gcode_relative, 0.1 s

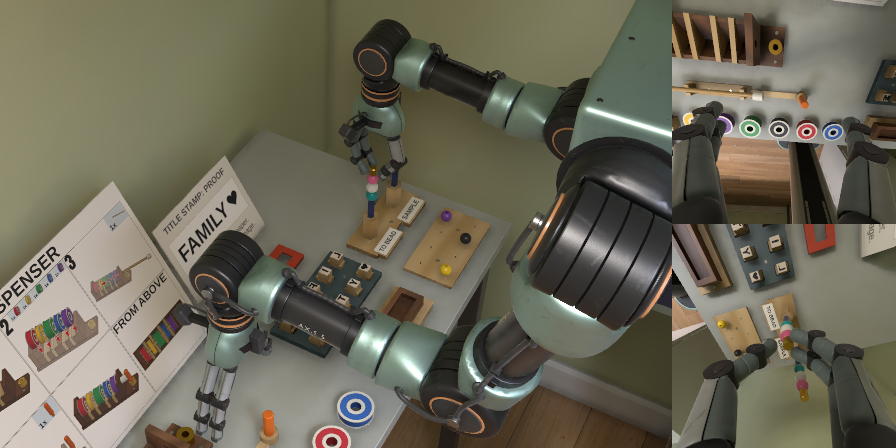R 507 -306 971, 0 0 -100, 96 -26 0, 14, tips 0 -16 145, 12 15 146, -12 15 146. L 487 175 971, 0 0 -100, 0 -100 0, 126, tips 0 75 145, 12 -74 147, -12 -74 147. Base. Camera 15 868 2127, 30 -63 -71, -89 -45 2

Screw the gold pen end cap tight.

T1 G91 G1 X0.4 Y-0.9 Z0.0 A0.0 B0.0 C12.0 S13.8
